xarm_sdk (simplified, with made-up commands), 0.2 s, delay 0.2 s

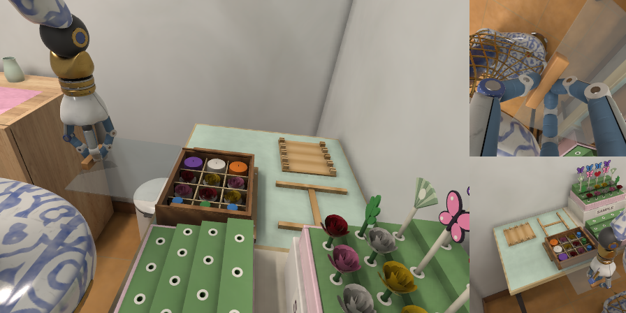R 97 339 882, 1 1 -100, 100 0 1, 10, tips 0 -18 145, 6 9 142, -6 9 142. Base. Camera 428 -154 1247, -3 83 -55, 99 9 8
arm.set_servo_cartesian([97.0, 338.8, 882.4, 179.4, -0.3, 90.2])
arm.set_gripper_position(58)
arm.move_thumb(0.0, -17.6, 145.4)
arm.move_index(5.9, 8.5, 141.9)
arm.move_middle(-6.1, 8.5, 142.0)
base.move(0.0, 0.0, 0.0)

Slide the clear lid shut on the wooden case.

arm.set_servo_cartesian([111.6, 338.4, 877.9, 179.1, -0.4, 90.2])
arm.set_gripper_position(0)
arm.move_thumb(0.0, 4.4, 133.1)
arm.move_index(-10.0, -5.6, 128.0)
arm.move_middle(10.4, -5.7, 128.1)
